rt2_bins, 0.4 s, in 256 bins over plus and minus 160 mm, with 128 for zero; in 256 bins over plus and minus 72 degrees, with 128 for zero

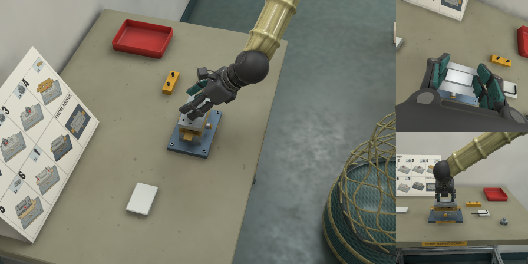R 863 74 123, 62 -23 -75, -35 -94 0, 62. Camera 931 1039 1132, -6 -65 -76, -100 8 0

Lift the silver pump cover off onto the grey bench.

0 127 128 134 128 128 128 137
